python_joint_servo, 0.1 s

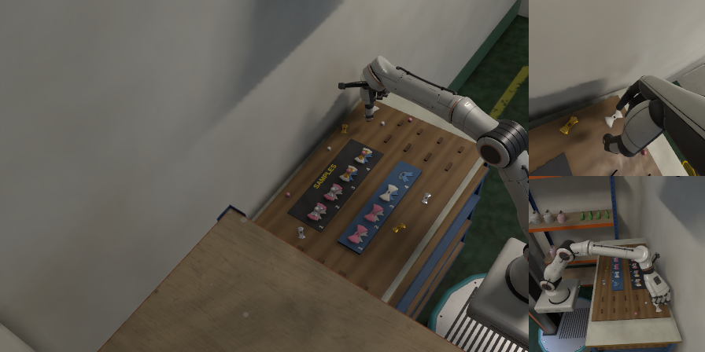R joints 10 33 63 -46 72 34, 773 -195 906, -4 5 -100, 57 -82 -7, 42, tips 22 22 175, 22 108 172, 9 62 106, -14 58 94, -31 55 84. Torso joints 318. Base. Camera 72 996 2332, 45 -42 -79, -78 -62 -12
arm.servo_j([0.176, 0.577, 1.107, -0.810, 1.262, 0.585])
arm.gripper.move(0.042)
arm.move_thumb(0.022, 0.022, 0.175)
arm.move_index(0.022, 0.108, 0.172)
arm.move_middle(0.009, 0.062, 0.106)
arm.move_ring(-0.014, 0.058, 0.094)
arm.move_little(-0.031, 0.055, 0.084)
torso.move(0.318)
base.move(0.000, 0.000, 0.000)

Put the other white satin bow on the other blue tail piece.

arm.servo_j([0.214, 0.543, 1.163, -0.697, 1.131, 0.457])
arm.gripper.move(0.029)
arm.move_thumb(0.023, 0.030, 0.158)
arm.move_index(0.024, 0.098, 0.157)
arm.move_ring(-0.014, 0.058, 0.093)
arm.move_little(-0.031, 0.056, 0.084)
